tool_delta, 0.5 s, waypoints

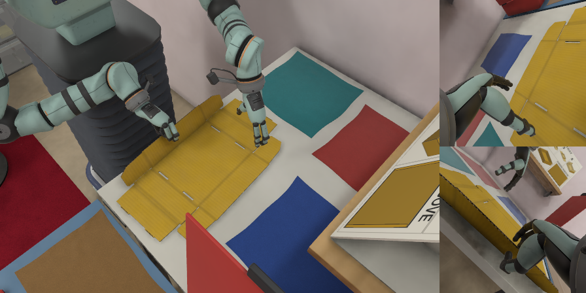R -143 746 559, 22 95 -20, 70 -30 -64, 15, tips 14 21 90, 14 59 91, 5 37 62. L 66 687 550, -10 98 18, -48 -21 85, 81, tips 13 10 103, 18 -89 104, 4 -89 105. Base. Camera 780, -1 81 58, 100 1 0

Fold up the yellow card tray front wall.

R500498500500500500489t501508498i501493498m500500496 L500500500t500500500i500500500 B500500500
